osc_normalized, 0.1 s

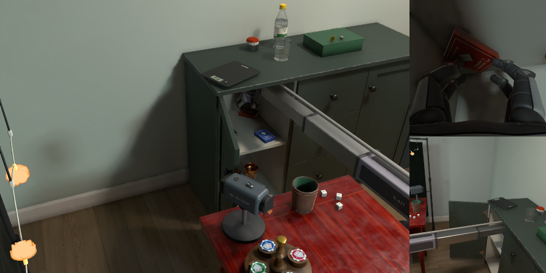R 494 -1116 486, 8 -45 -89, 99 15 1, 50, tips 18 -33 146, 18 33 146, -18 33 147, -18 -33 147. Camera 822 876 1638, -4 -83 -56, -100 5 -1

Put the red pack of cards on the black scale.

[0.010, 0.010, -0.001, -0.013, 0.001, -0.019, 0.20, 0.000, 0.000, 0.000, 0.000, 0.000, 0.000, 0.000, 0.000, 0.000, 0.000, 0.000, 0.000]
